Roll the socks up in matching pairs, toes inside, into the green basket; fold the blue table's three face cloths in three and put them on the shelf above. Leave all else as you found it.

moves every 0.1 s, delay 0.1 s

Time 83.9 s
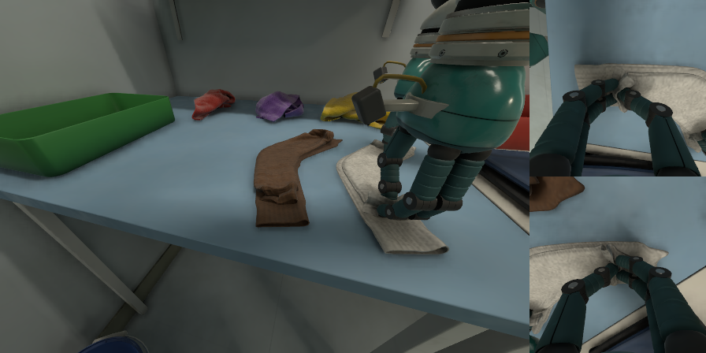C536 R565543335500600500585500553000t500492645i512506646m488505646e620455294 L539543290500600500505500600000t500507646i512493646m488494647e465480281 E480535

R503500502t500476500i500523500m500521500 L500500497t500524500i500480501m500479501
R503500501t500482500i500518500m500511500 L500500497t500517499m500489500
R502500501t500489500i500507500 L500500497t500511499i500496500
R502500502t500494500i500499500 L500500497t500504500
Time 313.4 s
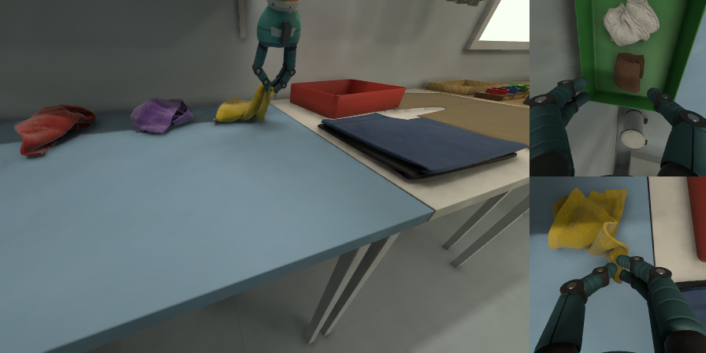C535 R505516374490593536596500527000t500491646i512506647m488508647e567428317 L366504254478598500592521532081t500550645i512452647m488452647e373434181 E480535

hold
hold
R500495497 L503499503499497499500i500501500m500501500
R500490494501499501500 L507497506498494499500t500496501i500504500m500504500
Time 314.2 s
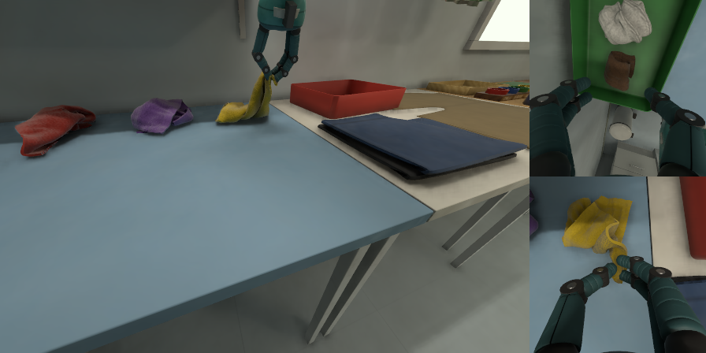C536 R503507369487591540595500531000t500491646i512506647m488507646e570422314 L371502260484598491586518548071t500545646i512457647m488457647e368439191 E480535

R498475484503498501500 L516495516496487495500t500498500
R498475485 L516496515496487495500m500502500
R498475485501499500500 L516496515496486494500t500494499i500504499m500505499
R497476485501499500500 L515497515496486494500t500499500i500501500m500501500
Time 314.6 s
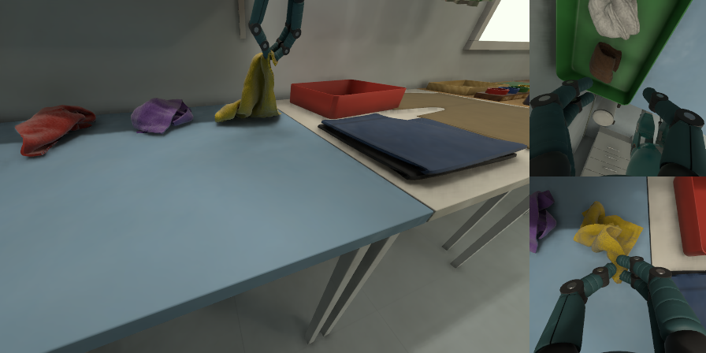C536 R502496362485589542594500533000t500491646i512506647m488507646e574417310 L378500266495598483575515564066t500542645i512459647m488460647e366444203 E480535

R495476485 L515497515497487494500m500499500e500505521
R495476485e505495495 L515497515497487494500t500501500e501502520
R494476485 L514497515497486493500
R493477485499500500500 L514498515497486493500
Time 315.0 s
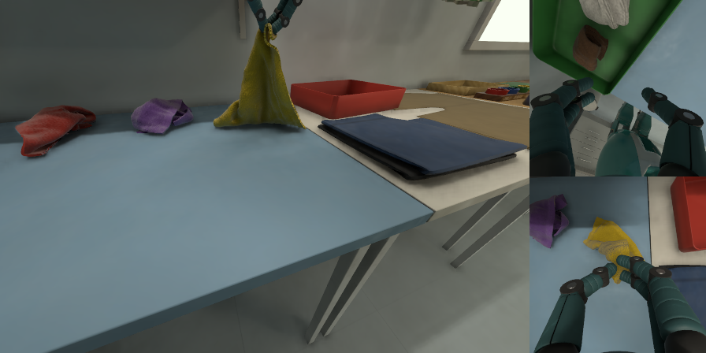C535 R500487356485589543594500533000t500491646i512506647m488507646e576414308 L384499272506597478564513576066t500542645i512459647m488460647e366446210 E480535

R492475484 L514497514498486493500
R492477484 L513498514498486492500
R491478485499500500500 L513498514498486492500
R491478486 L513499514498487492500
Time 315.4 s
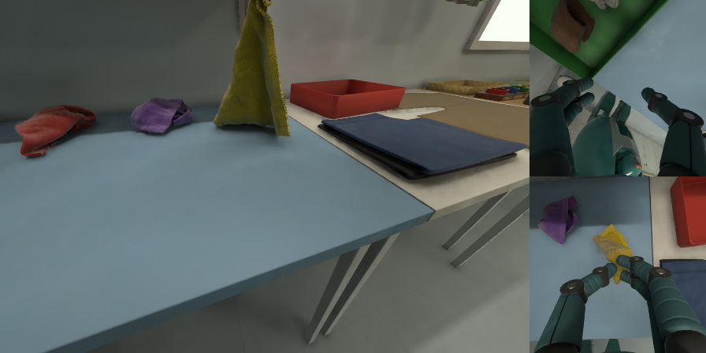C535 R497477349485589542594500534000t500491646i512506647m488507646e576410305 L390497278522595478548510587066t500542645i512459647m488459647e367448217 E480535

R491478486499500499500e496496498 L512499513499487491500
R491477486e495497499 L513499513499486491500
R492478487499500500500e495498500 L513499513499486491500
R492477487499500500500e495498500 L513500513499487491500
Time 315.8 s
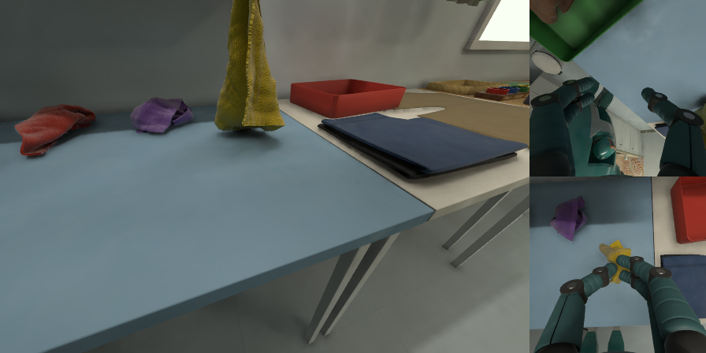C535 R495467343486590541594500533000t500491646i512506647m488507646e576408303 L398497284538591481530507595066t500542645i512459647m488459647e369450221 E480535

R493478489498500499500e494497499 L513501513500487490500
R493477490e494497499 L513501513500487490500
R493476490499500500500e494498500 L513500512501488490500
R494477490e494496499 L514500512501488490500
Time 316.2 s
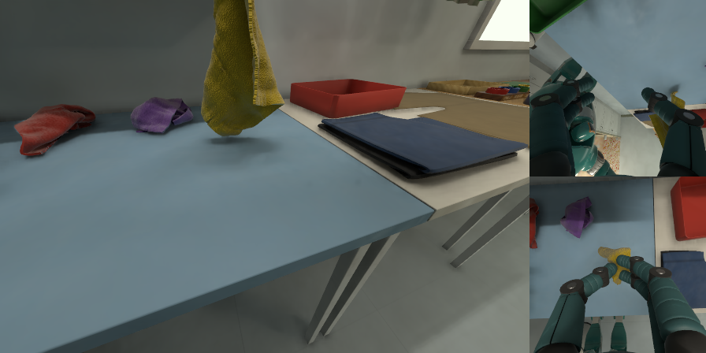C535 R492455337486591539594500533000t500491646i512506647m488507646e573406303 L405497291555583491510504599066t500542645i512459647m488459647e369452221 E480535

R495478491499500499500e493495498 L513501512501487489500
R495478492499500499500e492496499 L512500512502488489500
R495480493498500500500e492499501 L511501510502488489500
R495480493498500500500e492497499 L512500510503488490500
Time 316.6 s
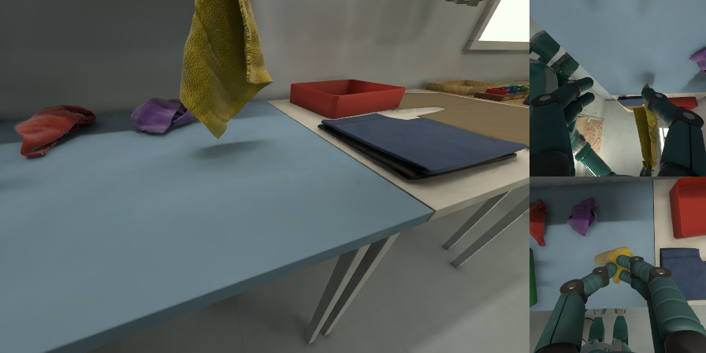C536 R488447334487592538594500534000t500491646i512506647m488507646e569405303 L408497296567574503494502600066t500542645i512459647m488459647e367454220 E480535

R496481494e492495497 L511501509503489490500
R497483495499500499500 L509500508503490491500
R498488496 L507501506502493493500
R499491498 L505501505502495495500
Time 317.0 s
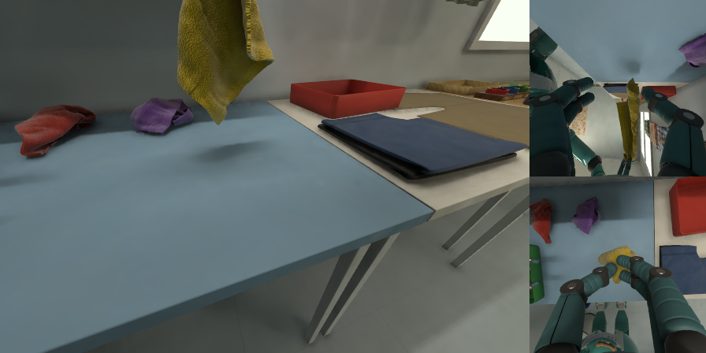C535 R486439331487593535594500534000t500491646i512506647m488507646e565403302 L413497300575563518477500597066t500542645i512459647m488459647e365456215 E480535

hold
R500499500
hold
L500500500
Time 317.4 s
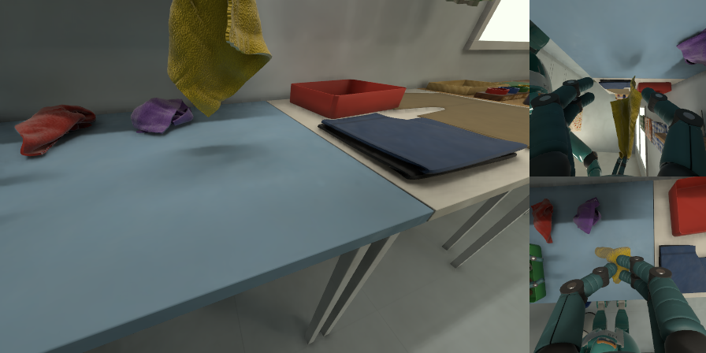C536 R486438331487593535594500534000t500491646i512506647m488507646e565403302 L414497301576562520475500597066t500542645i512459647m488459647e365456214 E480535

hold
hold
hold
hold
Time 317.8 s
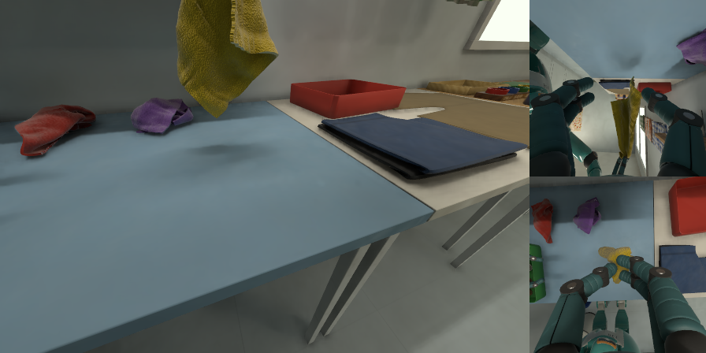C536 R486438331487593535594500534000t500491646i512506647m488507646e565403302 L414497301576562520475500597066t500542645i512459647m488459647e365456214 E480535

hold
hold
hold
hold
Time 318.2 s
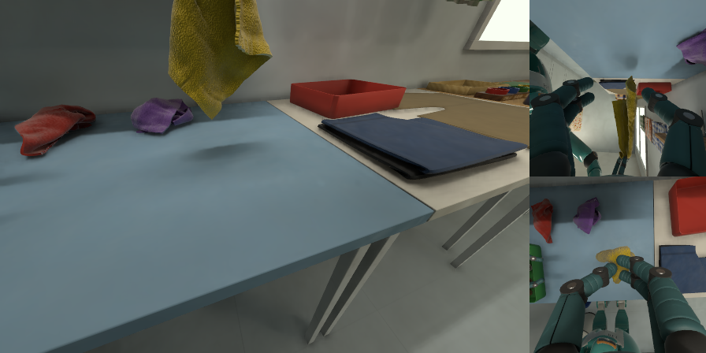C536 R486438331487593535594500534000t500491646i512506647m488507646e565403302 L414497301576562520475500597066t500542645i512459647m488459647e365456214 E480535

hold
hold
hold
hold
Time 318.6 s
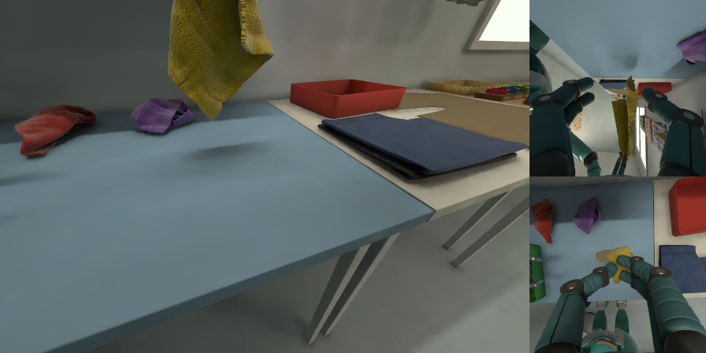C536 R486438331487593535594500534000t500491646i512506647m488507646e565403302 L414497301576562520475500597066t500542645i512459647m488459647e365456214 E480535

hold
hold
hold
hold
